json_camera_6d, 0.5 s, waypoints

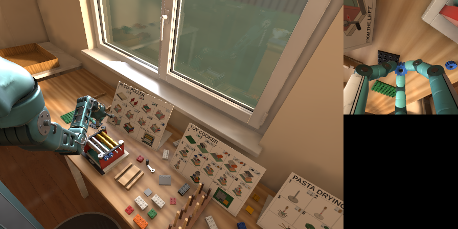R -470 52 1172, -31 62 72, -64 42 -64, 18, tips 0 -17 152, 15 9 152, -15 9 152. Base. Camera 918, 10 -76 -64
{"arm": {"position": [-0.470, 0.052, 1.172], "rotation": [0.701, 0.662, -0.264, -0.642, 0.425, -0.639], "gripper": 0.018, "thumb": [0.000, -0.017, 0.152], "index": [0.015, 0.009, 0.152], "middle": [-0.015, 0.009, 0.152]}, "base": [0.000, 0.000, 0.000]}

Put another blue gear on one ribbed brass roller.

{"arm": {"position": [-0.351, 0.022, 1.144], "rotation": [0.276, 0.931, -0.240, -0.806, 0.088, -0.585], "gripper": 0.003, "thumb": [0.000, -0.008, 0.147], "index": [0.002, 0.001, 0.145], "middle": [-0.002, 0.001, 0.145]}, "base": [0.000, 0.000, 0.000]}
